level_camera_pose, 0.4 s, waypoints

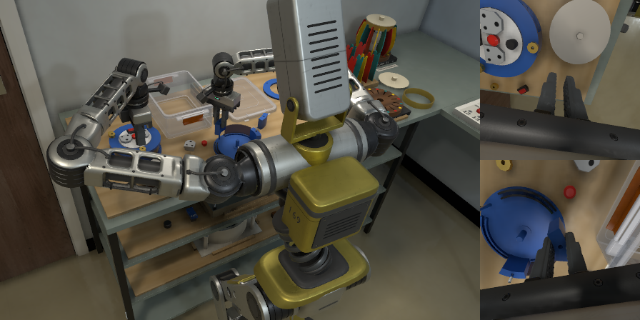R -8 795 1073, 0 100 1, -87 -1 50, 17. L -225 722 876, 0 100 0, 46 0 -89, 12. Base. Camera 1705, 5 66 75, 100 -7 0
R498699518500600501413499550017 L444681469500600500546500411012 B500500500

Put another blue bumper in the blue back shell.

R498701518500600501413499550000
